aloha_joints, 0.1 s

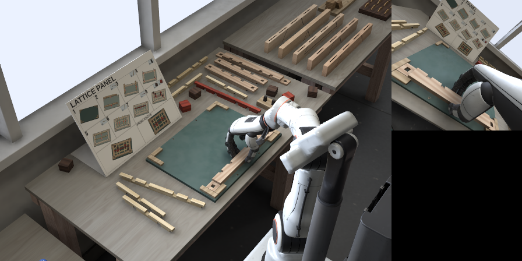R joints 50 -10 133 33 48 -95, 415 -240 24, 0 0 -100, 100 1 0, 31, tips 22 39 176, 33 92 178, 9 92 178, -14 60 80, -31 60 72. Torso joints 324. Base. Camera -285 876 1318, 47 -58 -67, -78 -63 0
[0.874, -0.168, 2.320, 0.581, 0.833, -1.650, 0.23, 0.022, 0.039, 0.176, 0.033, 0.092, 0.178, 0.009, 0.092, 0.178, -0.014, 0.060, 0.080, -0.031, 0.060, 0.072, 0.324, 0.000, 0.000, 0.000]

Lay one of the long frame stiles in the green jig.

[0.874, -0.169, 2.320, 0.580, 0.834, -1.649, 0.12, 0.023, 0.050, 0.173, 0.033, 0.087, 0.176, 0.008, 0.087, 0.176, -0.015, 0.060, 0.080, -0.031, 0.060, 0.072, 0.324, 0.000, 0.000, 0.000]
